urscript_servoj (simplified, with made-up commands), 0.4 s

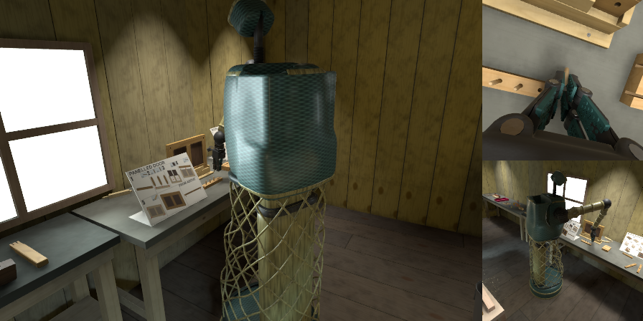R joints 111 15 23 107 70 24 78, 715 -131 86, 24 3 -97, 37 -93 6, 7. Torso joints 819. Base. Camera -1018 829 738, 79 -53 -29, -57 -82 -4
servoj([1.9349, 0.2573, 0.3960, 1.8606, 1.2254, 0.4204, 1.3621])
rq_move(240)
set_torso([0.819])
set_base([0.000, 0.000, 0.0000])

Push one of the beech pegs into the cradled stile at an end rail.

servoj([1.7958, 0.5070, 0.5825, 1.8915, 0.5890, 0.5856, 1.6689])
rq_move(255)
set_base([0.000, 0.000, 0.0007])
